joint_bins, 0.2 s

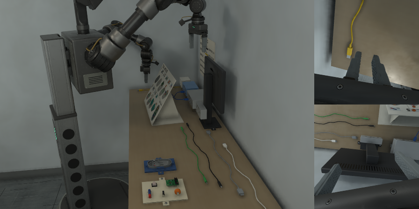R joints 139 19 -135 79 -78 49 136, 566 -285 453, 0 0 -100, 0 100 0, 110. L joints 99 41 -126 82 -66 9 -66, 550 422 95, -5 8 -100, -29 -96 -6, 23. Torso joints 725. Base. Camera -257 -1609 755, 37 85 -37, 91 -42 -4

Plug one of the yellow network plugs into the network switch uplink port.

127 128 127 127 128 128 127 255 128 136 127 121 124 129 111 53 128 128 128 128
